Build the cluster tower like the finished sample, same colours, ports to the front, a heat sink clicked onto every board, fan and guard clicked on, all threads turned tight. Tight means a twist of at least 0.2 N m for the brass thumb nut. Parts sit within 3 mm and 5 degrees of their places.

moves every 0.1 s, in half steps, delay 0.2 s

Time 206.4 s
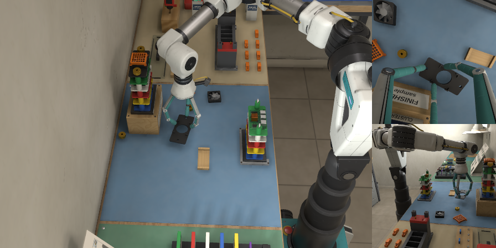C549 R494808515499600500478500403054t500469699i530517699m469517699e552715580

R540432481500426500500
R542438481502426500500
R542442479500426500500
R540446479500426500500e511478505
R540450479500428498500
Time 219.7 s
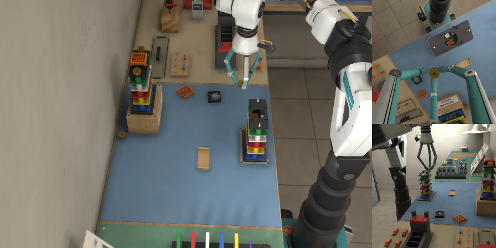C549 R544764514499600499417499445020t500484699i516508699m487508699e576710595

R543516475499480498500
R520522486
hold
Rt501508498i487492495
hold
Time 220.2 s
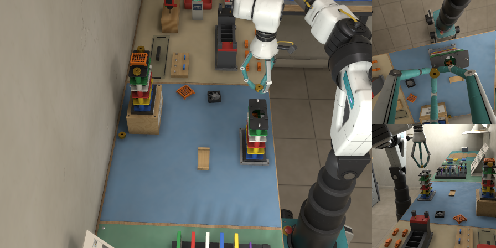C549 R555764508500600499429499429020t500484699i516508699m487508699e573708593

hold
R502514499500492500500
R503528497500482502500
R503542497501476502500
R503540497501476504500
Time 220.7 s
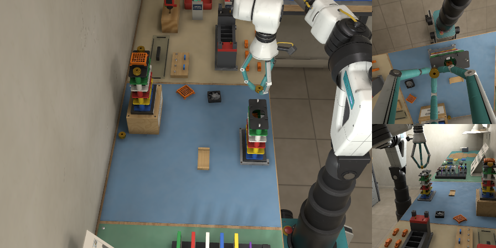C549 R555765508500600498431499428020t500484699i516508699m487508699e573708594

R503528497501484502500
hold
hold
hold
R503498497
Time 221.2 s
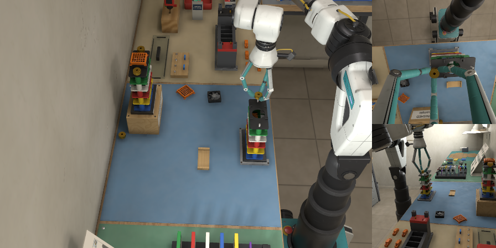C549 R555772508499600499441498420020t500484699i516508699m487508699e573712594

R503500497
R503504497
R503508497
R503510497
R503512497
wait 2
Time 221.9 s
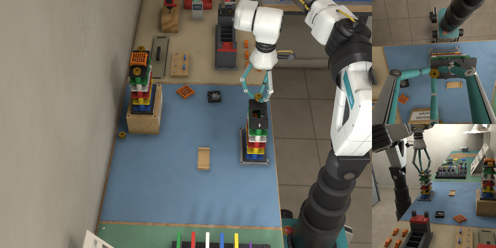C549 R555774508499600499440498420020t500484699i516508699m487508699e573712594

hold
R503500497500528500500
R503500497498558500500
R503500497498596500500e519494507
R503500497499620498500t501509497i486493495m510493496
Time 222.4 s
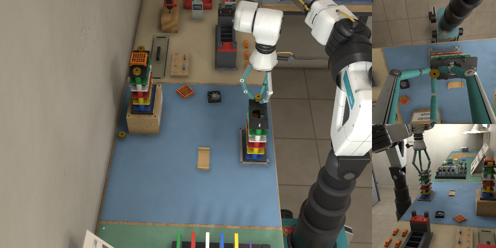C549 R555774508499600499435498424020t500484699i516507699m487508699e573713594

R501500496499636498500
R501500496499642498500e515494506
R501500496500644498500
R501500496500644500500
R501500496500642500500e513492505
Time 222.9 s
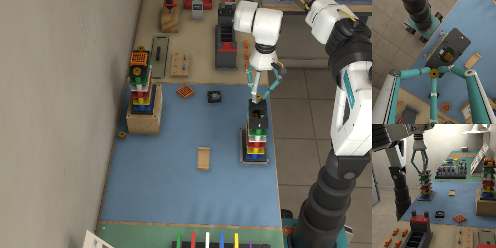C549 R555774508499600499400499504020t500484699i515507698m487507699e574711594

R501500496498642500500
R501500496498642500500
R501500496498644500500e517492506
R501500496500644498500
R501500496500644498500
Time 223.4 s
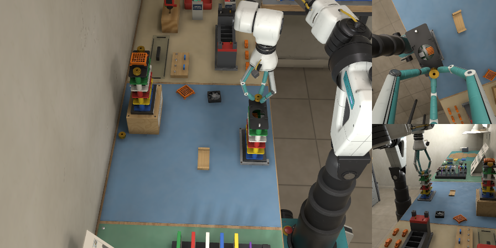C549 R556775508499600499453501588020t500484699i515508698m486507699e574709594

R501500496500642498500
R500500498500642500500t501509497i488492495m511494496e513498505
R500500498500642500500
R500500498500642500500e515494506
R500500498500642500500
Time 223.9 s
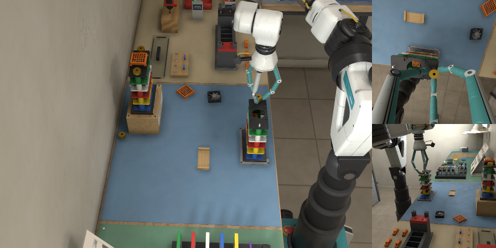C549 R556775508500600500553500585019t500484699i515507698m486507699e574708594

R500500498500644500500
R500500498500644500500e513496505
R502500499500642498500
R502500499500642498500e514488503
R502500499500642498500
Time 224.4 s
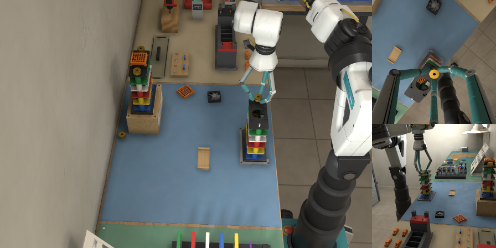C549 R555775507500600499600500496019t500484698i515507698m486508699e574706594

R502500499500644500500
R505500497500642500500
R505500497500642500500e512496503
R505500497500634498500
R505500497500596498500
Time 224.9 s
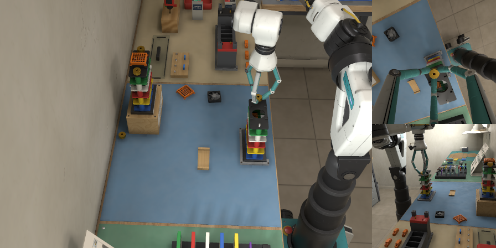C549 R555775508500600499547500412020t500483698i515507698m486507698e575704594

R505500497500552498500
hold
hold
hold
Rt501507498i491494497m508496497
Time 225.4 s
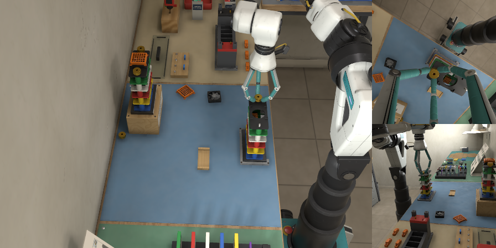C549 R555775508500600500495500400020t500483698i515507698m486507698e575703594

Rt500502499i497498499m503499499
Rt500499500i501500500m499500500
Rt500499500i501501500m499500500
Rt500499500i502501500m499501500
Rt500498500i502501500m499501500
hold
Rm500501500
R501498496502496500500
R501498496501472502500
R501496496500442502500
